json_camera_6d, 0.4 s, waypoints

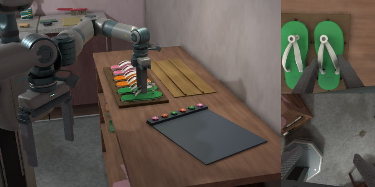R -227 140 995, 3 92 38, -49 35 -80, 128. L 7 -21 1855, 3 92 38, 36 35 -86, 48. Base. Camera 753, -3 -92 -38
{"right": {"position": [-0.227, 0.140, 0.995], "rotation": [0.869, 0.167, -0.465, -0.493, 0.347, -0.798], "gripper": 0.128}, "left": {"position": [0.007, -0.021, 1.855], "rotation": [0.931, -0.166, 0.325, 0.363, 0.347, -0.865], "gripper": 0.048}, "base": [0.000, 0.000, 0.000]}

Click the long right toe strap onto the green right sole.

{"right": {"position": [-0.227, 0.140, 0.995], "rotation": [0.869, 0.167, -0.465, -0.493, 0.346, -0.798], "gripper": 0.128}, "left": {"position": [0.006, -0.001, 1.864], "rotation": [0.931, -0.166, 0.324, 0.363, 0.347, -0.865], "gripper": 0.038}, "base": [0.000, 0.000, 0.000]}
